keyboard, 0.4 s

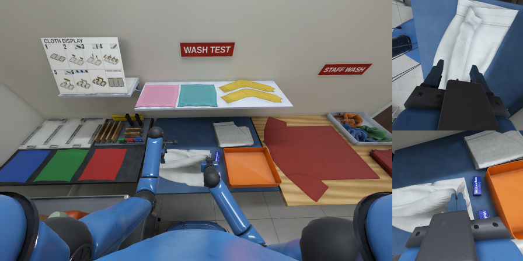R 74 739 384, 1 64 77, 100 0 -1, 4. L -208 755 414, 0 100 -5, 1 5 100, 65. Base. Head 0 50. Camera 1688, 0 77 64, 100 0 0

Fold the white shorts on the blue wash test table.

R> r5 w6 i1 x1 L> r2
